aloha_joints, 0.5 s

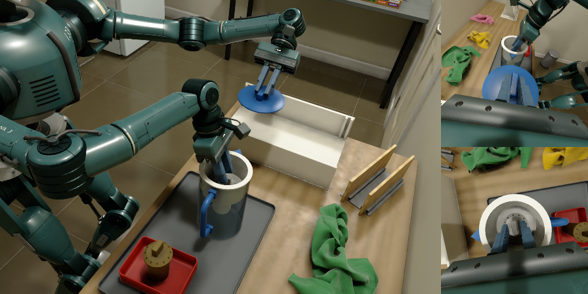R joints 97 18 -93 84 -103 84 73, 559 -46 191, 35 -4 -94, -10 -100 1, 25. L joints 79 27 -40 44 108 -105 105, 587 180 289, -14 -82 -56, -99 16 0, 15. Torso joints 395. Base. Camera 676 -641 819, -16 72 -67, 96 29 8
[1.374, 0.471, -0.698, 0.772, 1.880, -1.838, 1.838, 0.14, 1.688, 0.310, -1.618, 1.474, -1.803, 1.471, 1.277, 0.23, 0.395, 0.000, 0.000, 0.000]

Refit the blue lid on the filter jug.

[1.369, 0.472, -0.696, 0.787, 1.881, -1.834, 1.847, 0.00, 1.808, 0.547, -1.550, 1.731, -1.833, 1.495, 1.228, 0.83, 0.395, 0.000, 0.000, 0.000]
